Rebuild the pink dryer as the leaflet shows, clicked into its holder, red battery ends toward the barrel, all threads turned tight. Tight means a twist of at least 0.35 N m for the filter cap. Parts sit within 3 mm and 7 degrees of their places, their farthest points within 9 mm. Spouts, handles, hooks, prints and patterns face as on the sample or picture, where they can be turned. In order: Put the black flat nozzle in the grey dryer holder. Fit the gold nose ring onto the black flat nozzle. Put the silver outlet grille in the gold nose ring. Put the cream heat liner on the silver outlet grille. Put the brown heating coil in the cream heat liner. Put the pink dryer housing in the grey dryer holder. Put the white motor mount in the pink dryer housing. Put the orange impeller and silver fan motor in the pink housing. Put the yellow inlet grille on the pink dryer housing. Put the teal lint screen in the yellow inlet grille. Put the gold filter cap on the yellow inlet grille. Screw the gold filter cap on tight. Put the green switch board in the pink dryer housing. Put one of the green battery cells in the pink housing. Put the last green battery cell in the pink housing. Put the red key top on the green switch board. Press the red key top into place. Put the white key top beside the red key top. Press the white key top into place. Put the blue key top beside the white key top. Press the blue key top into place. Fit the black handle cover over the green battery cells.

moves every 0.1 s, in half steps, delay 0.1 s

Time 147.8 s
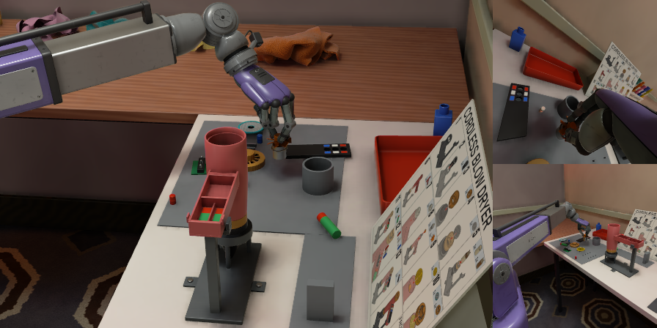C529 R508670591505600495576493435009t516537621i524561622m507562623r492529564l483531556e459624598

R493410423
R490412418
R486414413
R482418414
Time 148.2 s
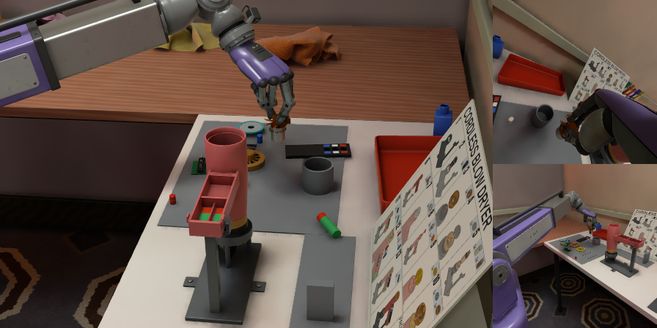C529 R507655578505600495576493435009t516537621i524561622m507562623r492529564l483531556e457613588

R478420412
R475422411
R472424410
R467426409498500501500
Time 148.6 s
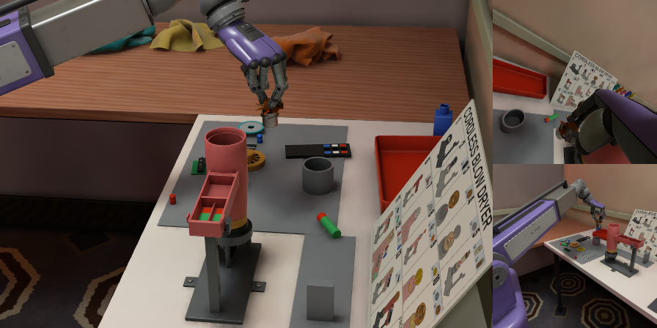C529 R502637558505600495576493435009t516537621i524561622m507562623r492529564l483531556e452597570

R461432408
R457436406
R455442405
R452452409
